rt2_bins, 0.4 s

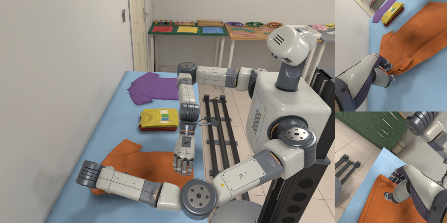R 385 113 103, 0 0 -100, 10 100 0, 40, tips 15 20 124, 21 74 125, 4 74 125, -13 75 122, -28 77 109. L 680 211 69, 4 0 -100, -6 100 0, 3, tips 16 -41 122, 21 -59 125, 4 -59 124, -13 -55 122, -27 -56 109. Base. Camera 426 797 816, 5 -83 -55, -100 -6 1

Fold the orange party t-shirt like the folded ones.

0 128 128 128 128 128 128 150 128 128 128 128 128 128 128 128 128 128 128 128 128 128 128 128 131 126 128 128 128 255 128 128 128 128 128 128 128 128 128 128 128 128 128 128 128 128 128 128
